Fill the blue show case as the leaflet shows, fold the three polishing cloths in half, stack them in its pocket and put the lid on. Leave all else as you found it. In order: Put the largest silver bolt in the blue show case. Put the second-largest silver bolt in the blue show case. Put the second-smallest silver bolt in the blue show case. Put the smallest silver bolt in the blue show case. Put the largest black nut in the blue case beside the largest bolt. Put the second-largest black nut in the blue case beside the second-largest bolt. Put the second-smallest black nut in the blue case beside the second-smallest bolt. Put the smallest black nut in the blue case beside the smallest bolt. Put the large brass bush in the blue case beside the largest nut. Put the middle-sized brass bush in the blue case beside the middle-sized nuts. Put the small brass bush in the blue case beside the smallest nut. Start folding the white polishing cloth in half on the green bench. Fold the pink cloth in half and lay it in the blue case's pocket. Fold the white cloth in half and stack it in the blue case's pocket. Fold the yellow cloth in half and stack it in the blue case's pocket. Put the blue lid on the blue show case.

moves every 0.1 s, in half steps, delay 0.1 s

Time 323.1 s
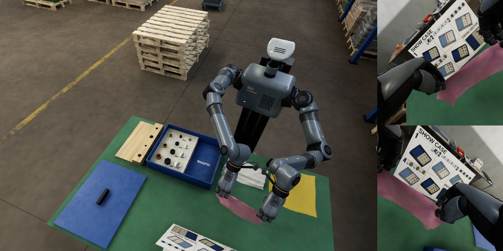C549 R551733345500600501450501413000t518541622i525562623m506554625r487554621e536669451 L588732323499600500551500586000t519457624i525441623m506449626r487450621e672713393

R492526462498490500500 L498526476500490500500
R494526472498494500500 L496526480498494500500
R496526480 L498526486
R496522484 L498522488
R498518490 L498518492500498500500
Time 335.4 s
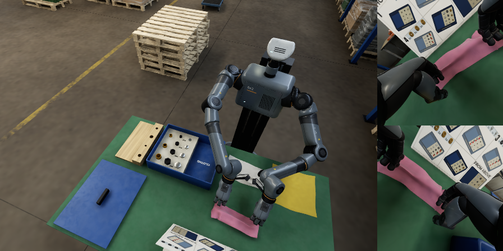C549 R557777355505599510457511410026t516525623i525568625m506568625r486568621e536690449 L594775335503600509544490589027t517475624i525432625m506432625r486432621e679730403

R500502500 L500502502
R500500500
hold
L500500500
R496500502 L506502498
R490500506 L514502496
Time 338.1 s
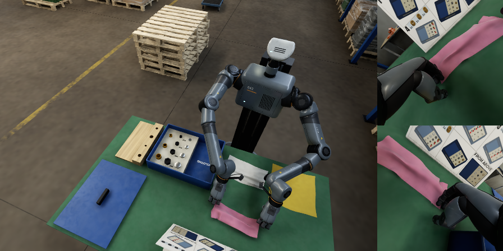C549 R551782358505599509456511411026t516525623i525567624m506568625r486568621e532692452 L604781333503600509544491589027t517475624i525432625m506432625r486432621e686731406

hold
R500506500
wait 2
Ri500501501
R502504506 L502506504
R504504510i500502501 L504506508
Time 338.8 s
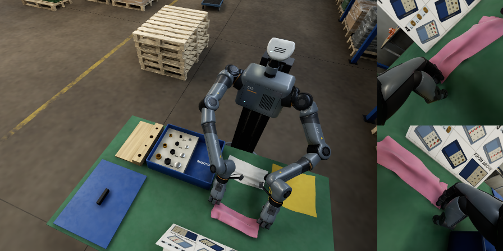C549 R551782358505599509456510411026t516525623i525567625m506568625r486568621e532692452 L604781333503600509544491589027t517475624i525432625m506432625r486432621e686731406

R506506512 L504506512i500501500
R506506514 L506506514i500503500
R508506516i500497499 L506506516
R508506516i500495499 L508506516i500505500
R508504516i499493498 L508506516
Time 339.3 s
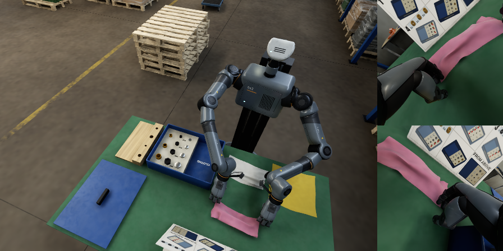C549 R552782361505600508456510411029t516525623i526572625m506568625r486568621e530690452 L605780336503600508544491589028t517475624i526429625m506432625r486432621e688731407

R506504516 L508506514i499506499
R506502514i500495499 L508506514i499506499
R506500514i500496500 L508506516
R506502514 L510504516i500505499
R506502512i500499500 L510504516
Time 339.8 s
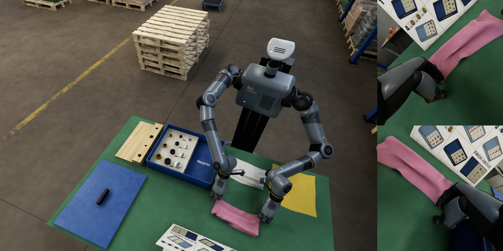C549 R553782365505599509456510411026t516525623i525566624m506568625r486568621e529688453 L607781339503600508544491589026t517475624i525433625m506432625r486432621e691732409

R506502514 L508504514i500503499
R506502514 L506504512i500502499
R506504514i500499500 L506502512i500501499
R506504512i500499500 L506502514i500500499
R504504510i500499500 L504502510
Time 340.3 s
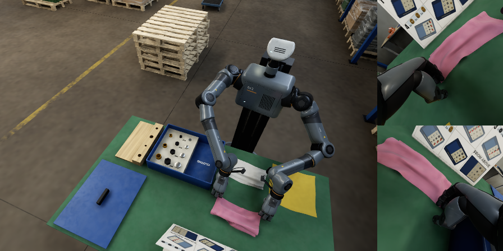C549 R555782368505599509456510411027t516525623i525568625m506568625r486568621e528686454 L609781343503600509544491589025t517475624i525435624m506432625r486432621e694732411

Li500499500
hold
Ri500497499 Li500499501
R502504502
R502504506 L502502502
R504504508 L504504508i500498501
R506504514 L506504512i500498501
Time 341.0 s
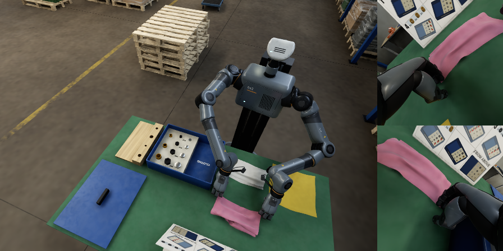C549 R555782369505599509456510411027t516525623i525568624m506568625r486568621e527686454 L609781344503600509544491589026t517475624i525433624m506432625r486432621e695732411

R508504518 L506506518
R506504518 L506506520
R506504518 L508506522
R506502520 L508506520i500505499
R508502520i500497500 L508506520i499506499
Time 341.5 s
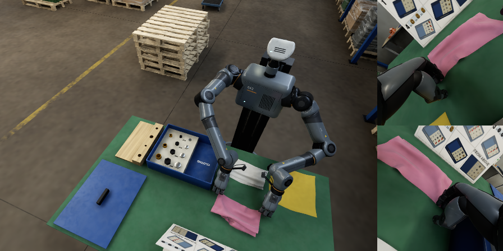C549 R557782373505599509456510411027t516525623i525568624m506568625r486568621e526684455 L610780348503600508544491589029t517475624i526428626m506432625r486432621e698732413

R508502518 L508504520i499507499
R506502518 L508504520i499506499
R506502520 L508504520
R506502520 L508502520i500504499
R508502518 L508502518i500503499
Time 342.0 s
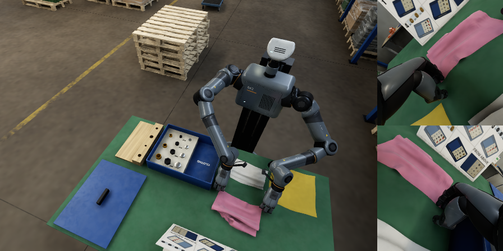C549 R559782378505599509456510411026t516525623i525567625m506568625r486568621e524681457 L612781352503600509544491589026t517475624i525433625m506432625r486432621e701733416

R506502518 L506502518i500502499
R506502518 L506502518
R506502518 L506502518i500499500
R508502518 L506504518
R508502518i500499500 L506504518
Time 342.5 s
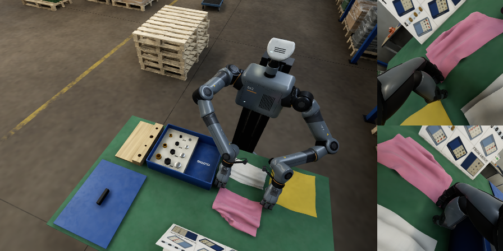C549 R560782383505599509456510411026t516525623i525567625m506568625r486568621e523680458 L614781357503600509544491589026t517475624i525434624m506432625r486432621e704733418

R506502518 L508504518i500501500
R506502518 L508504518
R506502518 L508504520
R508502518 L508504520
R508502518i500498499 L508504518
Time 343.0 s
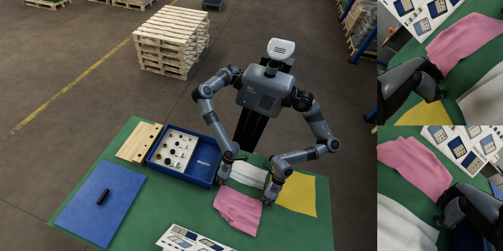C549 R562782387505599509456510411027t516525623i525568625m506568625r486568621e522678459 L616781362503600508544491589027t517475624i526431625m506432625r486432621e707733421

R508502518 L508504518
R506502518 L508504520i500503500
R506502518 L508504520
R506502518 L508504520
R506502518 L506504518i500504499
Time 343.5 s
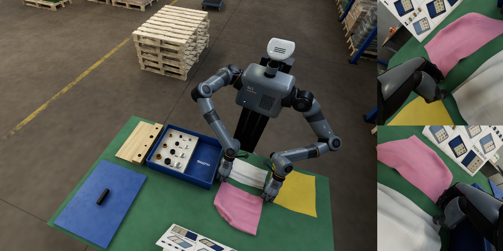C549 R564782392505599509456511411027t516525623i525568624m506568625r486568621e521677459 L617781366503600508544491589027t517475624i526431625m506432625r486432621e710732423

R506502514 L506504516
R504502510 L504504512
R502502506 L502502506i500503500
hold
hold
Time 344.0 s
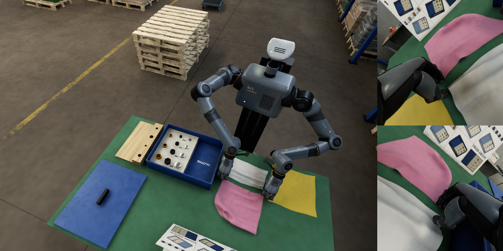C549 R565782395505599509456510411027t516525623i525568624m506568625r486568621e521676460 L619781370503600509544491589026t517475624i525433625m506432625r486432621e711732425

hold
Ri500497500 Li500502499
R502502504 L502504504
R502502508 L504504506
R504504510 L504502508i500501500
R504504510 L504504510
R504502510 L504504510i500501500
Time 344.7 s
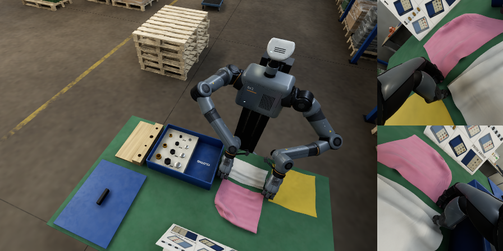C549 R565782396505599509456510411027t516525623i525568625m506568625r486568621e521676460 L619781371503600509544491589027t517475624i525432624m506432625r486432621e712732426

R504502512 L504504512
R504502510 L504504512
R504502510 L504504512
R504502508
R502502504500500498500 L502504504i500503500
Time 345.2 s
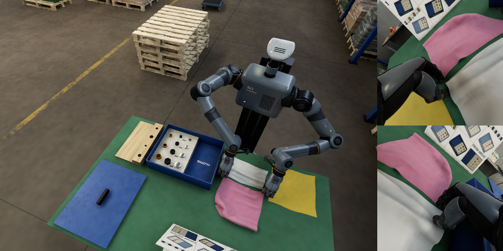C549 R566782399505599509456510411027t516525623i525568625m506568625r486568621e520676461 L620781373503600508544491589027t517475624i526431625m506432625r486432621e713732427

hold
Li500504499
Ri500499500
R502498502r500496500 L502500502t500497500m500501500r500505500
R502488502t501505499i500497499m500498499r501494500 L500490502t500493498i500504499m500502499r501506500
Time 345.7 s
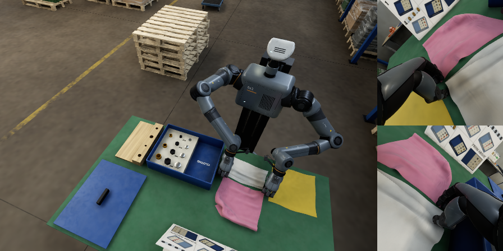C549 R566782399505599509456511411026t516525623i525567625m506568625r486568621e520676461 L620781373503600509544491589026t517475624i525433624m506432625r486432621e713732427

R500478496t500502500i500498500m500498500r500499500 L498478498t500499500i500499501m500501500r500503500
R496470488t500501500i500499500m500499500r500497500 L492468490t500496499i500501500m500502499r500503500
R494474476t500504500i500497500m500499500 L484472480t500502501i500500501m500501501r500498500
R490486460t500499500i500499500m500500501r500500499 L474486466t500499500i500502500m500501500r500502500
R490496450t500503500i500498500m500498500r500503500 L468496458t500502500i500499500r500497500
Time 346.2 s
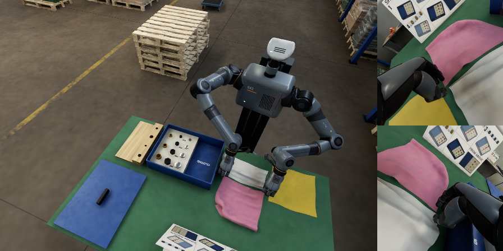C549 R566776396505599509456511411020t517529623i525564624m506566624r486562621e520673462 L618775371504600509544490589020t517471623i525435625m506434625r486436621e712731424

R488498448t500499500i500502500m500499500 L468500456t500501500i500499500
R488498448 L468498458i500499500
R488498450500498502500 L468498460
R488498450 L468498458
R488498450 L468498458
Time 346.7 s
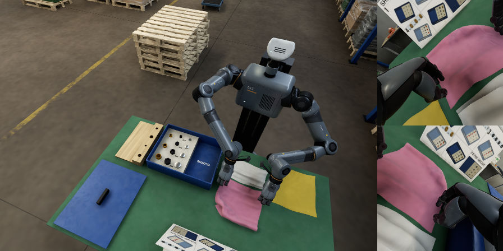C549 R562776381505599510457511410021t517528623i525565624m506565625r486565621e523676458 L609775359504599509544490589021t517472623i525434625m506435624r486434621e701733416

R488498450 L468500458500498500500
R488500450498500500500 L468500458
R488500450 L470498458
R488500450 L470500460
R490506456 L474506464498500500500e466492480
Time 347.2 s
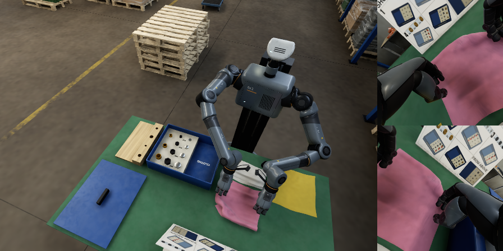C549 R559775367505599510457511410021t517528623i525565624m506565625r486565621e528682454 L600774347504599510543489590021t517472623i525434625m506435624r486434621e689733409

R492514466 L480514470
R494516476 L488516478
R496516486 L494516486
R496510492 L498510492
L500504498
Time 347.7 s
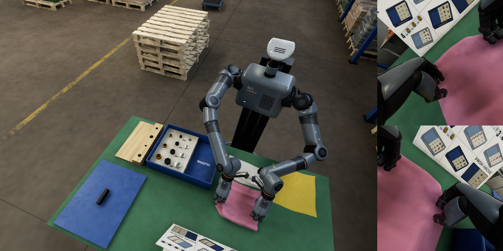C549 R557779359505599510457511410021t517528623i525565624m506565625r486565621e533689451 L596778340504599509543490590021t517472623i525434625m506435624r486434621e682733406

hold
hold
hold
R500504500500498500500 L500504500
R498510500 L500508500
R500512500 L498508500500498502500
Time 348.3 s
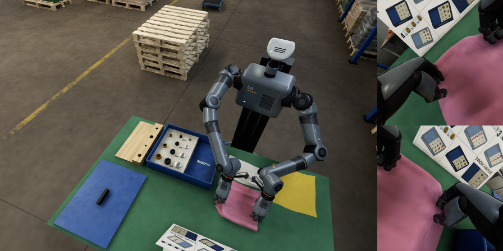C549 R557780359505599509458510410021t517528623i525565624m506565625r486565621e533690451 L596779340504600509543490590021t517472623i525434625m506435624r486434621e682733406

R500508498 L498508500
R500504500
hold
R500500500 L500500500498500500500
hold
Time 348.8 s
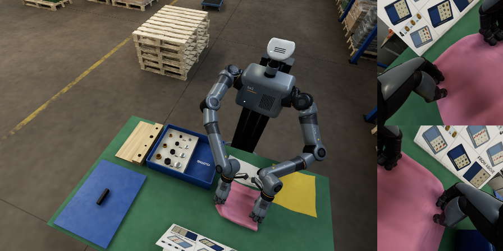C549 R557782359505599509458510410021t517528623i525565624m506565625r486565621e534691451 L596780340503600509543490590021t517472623i525434625m506435624r486434621e682734407

R500500500
hold
R500502500 L500502502
R500504500 L500504502
R500506502 L500506500
R500508502 L500508502
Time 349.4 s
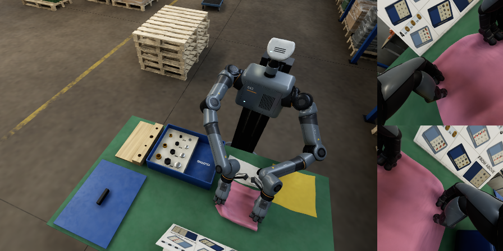C549 R557782359505599509458510410021t517528623i525565624m506565625r486565621e534692450 L596781340503600508543491590021t517472623i525434625m506435624r486434621e682734407

L502508502
hold
L500510500i500501500
R500508502m500501500
Ri500500501
hold
Rt500500501i500501501
hold
Li500500501
hold
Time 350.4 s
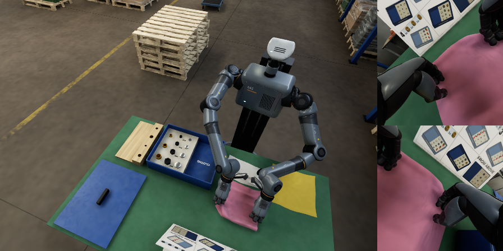C549 R557782359505600508458510410021t517528624i525565625m506566624r486565621e534692451 L596781340502600507543492590021t517472623i525435625m506435624r486434621e682734407

R502510504 L502510506
R504508508 L504510508i500499500
R504508510502498500500 L504510510
R504510510 L504510510
R504508510i500498499 L504510510
R506508510 L504510510i500504499
